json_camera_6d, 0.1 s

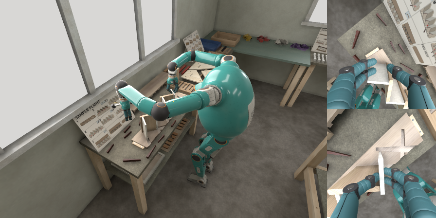R 76 -143 1514, 4 74 67, 94 -26 23, 4, tips 0 -10 145, 12 11 146, -12 11 146. L -235 51 1187, 1 76 65, -38 -59 71, 22, tips 0 20 145, 12 -19 146, -12 -19 146. Base. Camera 1064, -1 -76 -65
{"right": {"position": [0.076, -0.143, 1.514], "rotation": [-0.342, -0.619, 0.707, 0.939, -0.258, 0.228], "gripper": 0.004, "thumb": [0.000, -0.010, 0.145], "index": [0.012, 0.011, 0.146], "middle": [-0.012, 0.011, 0.146]}, "left": {"position": [-0.235, 0.051, 1.187], "rotation": [-0.924, 0.254, -0.287, -0.383, -0.593, 0.708], "gripper": 0.022, "thumb": [0.000, 0.020, 0.145], "index": [0.012, -0.019, 0.146], "middle": [-0.012, -0.019, 0.146]}, "base": [0.000, 0.000, 0.000]}

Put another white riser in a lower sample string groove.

{"right": {"position": [0.073, -0.145, 1.520], "rotation": [-0.342, -0.619, 0.707, 0.939, -0.257, 0.229], "gripper": 0.000, "thumb": [0.000, 0.013, 0.132], "index": [0.012, -0.007, 0.138], "middle": [-0.012, -0.007, 0.137]}, "left": {"position": [-0.235, 0.051, 1.187], "rotation": [-0.924, 0.254, -0.287, -0.383, -0.593, 0.708], "gripper": 0.022, "thumb": [0.000, 0.020, 0.145], "index": [0.012, -0.019, 0.146], "middle": [-0.012, -0.019, 0.146]}, "base": [0.000, 0.000, 0.000]}
